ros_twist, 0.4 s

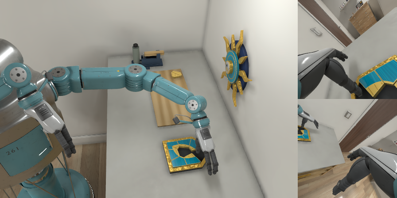R 404 66 319, 0 0 -100, 100 0 0, 96, tips 15 -12 123, 21 106 124, 4 106 125. L 679 461 64, 20 -10 -97, -87 44 -22, 96, tips 15 12 123, 24 -106 124, 6 -107 126. Camera 947 -83 966, -52 49 -70, 71 71 -2

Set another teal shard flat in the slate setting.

right_twist: {linear: {x: 0.000, y: 0.000, z: 0.000}, angular: {x: 0.00, y: 0.00, z: 0.00}}
right_gripper: {position: 0.096}
right_thumb: {thumb_x: 0.000, thumb_y: 0.000, thumb_z: 0.000}
right_index: {index_x: 0.000, index_y: 0.000, index_z: 0.000}
right_middle: {middle_x: 0.000, middle_y: 0.000, middle_z: 0.000}
left_twist: {linear: {x: -0.057, y: 0.032, z: 0.019}, angular: {x: 0.02, y: 0.03, z: -0.02}}
left_gripper: {position: 0.078}
left_thumb: {thumb_x: 0.000, thumb_y: -0.042, thumb_z: 0.002}
left_index: {index_x: 0.000, index_y: 0.039, index_z: 0.003}
left_middle: {middle_x: 0.000, middle_y: 0.031, middle_z: 0.000}
